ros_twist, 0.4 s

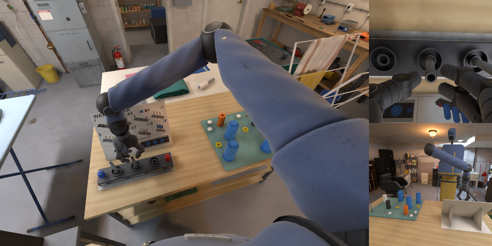R 594 193 143, -2 2 -100, -8 100 2, 26, tips 0 -25 177, 15 24 178, -15 23 178. Head -9 48. Camera 136 -14 877, 66 -11 -74, -16 -99 0

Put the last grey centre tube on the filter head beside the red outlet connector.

twist: {linear: {x: 0.008, y: -0.025, z: 0.085}, angular: {x: 0.00, y: 0.00, z: 0.00}}
gripper: {position: 0.030}
thumb: {thumb_x: 0.000, thumb_y: -0.005, thumb_z: 0.000}
index: {index_x: 0.000, index_y: 0.003, index_z: 0.000}
middle: {middle_x: 0.000, middle_y: 0.006, middle_z: 0.000}
head: {pan: 0.00, tilt: 0.00}
